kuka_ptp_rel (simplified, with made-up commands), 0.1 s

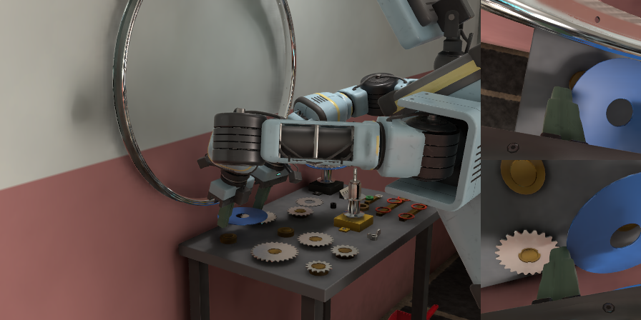R joints 123 2 -105 75 77 -67 78, 594 60 68, 33 7 -94, -2 100 7, 0. L joints 127 41 -110 100 -105 62 -116, 593 205 68, 32 -4 -95, -1 -100 4, 0. Torso joints 344. Base. Camera -356 1330 620, 60 -76 -26, -79 -62 -1

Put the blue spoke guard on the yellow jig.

R: PTP_REL {A1 1.51, A2 2.95, A3 0.34, A4 4.85, A5 0.12, A6 -0.95, A7 1.56}
L: PTP_REL {A1 2.21, A2 -1.23, A3 -0.89, A4 2.16, A5 0.80, A6 0.64, A7 2.97}
